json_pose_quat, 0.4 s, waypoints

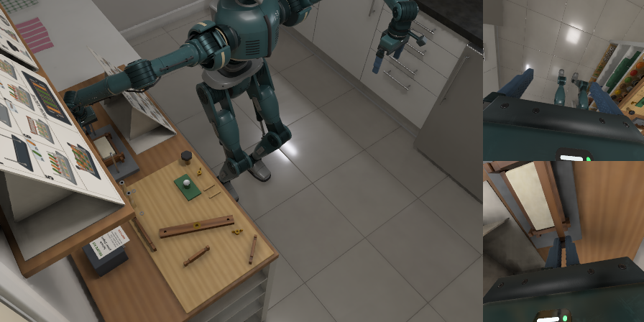R -120 -710 117, -17 4 -98, -14 -99 -1, 9. L 540 209 391, 0 0 -100, 0 -100 0, 110. Base. Camera 1082 -952 1403, -44 39 -81, 65 76 1
{"right": {"position": [-0.120, -0.710, 0.117], "rotation": [0.012, -0.994, 0.069, 0.088], "gripper": 0.009}, "left": {"position": [0.540, 0.209, 0.391], "rotation": [0.000, 1.000, 0.000, 0.000], "gripper": 0.110}, "base": [0.000, 0.000, 0.000]}

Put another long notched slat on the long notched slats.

{"right": {"position": [-0.125, -0.713, 0.103], "rotation": [0.006, -0.994, 0.057, 0.088], "gripper": 0.000}}
